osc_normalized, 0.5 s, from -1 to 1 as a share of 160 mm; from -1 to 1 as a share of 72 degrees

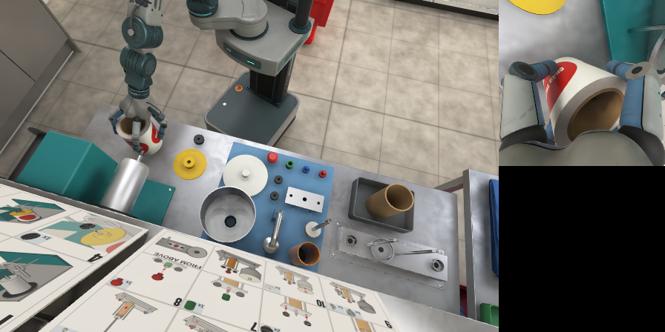R 646 -46 76, 45 -3 -89, 58 -75 32, 116, tips 0 -69 158, 68 0 158, 0 67 157, -69 0 158. Base. Camera 783 501 850, -31 -20 -93, -58 82 2

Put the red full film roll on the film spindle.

[0.000, 0.000, 0.000, 0.000, 0.000, 0.000, -0.16, 0.000, 0.188, -0.045, -0.261, -0.009, -0.076, -0.009, -0.255, -0.075, 0.276, -0.009, -0.093, 0.000, 0.000, 0.000]
